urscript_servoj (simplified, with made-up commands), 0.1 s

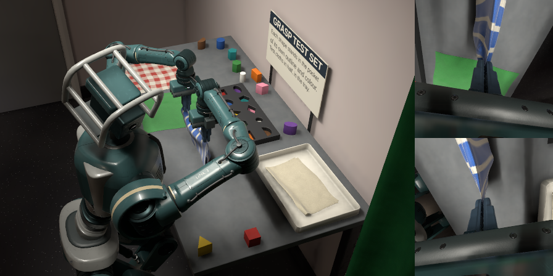R joints 107 -4 -85 88 108 -93 4, 346 111 151, -1 1 -100, 100 -2 -1, 2. L joints 121 74 -101 124 108 -101 -38, 338 305 147, -1 0 -100, -100 -1 1, 3. Torso joints 266. Base. Camera -87 -1070 1247, 26 71 -66, 94 -35 0
right: servoj([1.8683, -0.0621, -1.4922, 1.5376, 1.8769, -1.6298, 0.0716])
right: rq_move(250)
left: servoj([2.1113, 1.2942, -1.7553, 2.1700, 1.8918, -1.7662, -0.6691])
left: rq_move(249)
set_torso([0.266])
set_base([0.000, 0.000, 0.0000])

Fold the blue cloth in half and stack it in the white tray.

right: servoj([1.8984, -0.0302, -1.4584, 1.5260, 1.8980, -1.6718, 0.0428])
right: rq_move(255)
left: servoj([2.1617, 1.2255, -1.7451, 2.1211, 1.9434, -1.7902, -0.6521])
left: rq_move(243)
